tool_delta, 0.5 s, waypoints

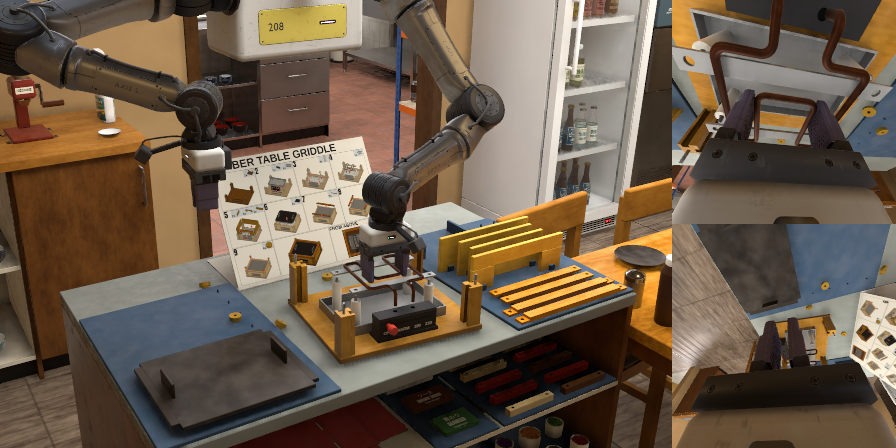R -231 513 1340, 0 100 -1, -42 1 91, 13. L 100 733 1511, 0 100 0, -91 0 -42, 66. Base. Camera 846, 0 38 92, 100 0 0

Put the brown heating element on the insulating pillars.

R500500500 L499499515500500500490
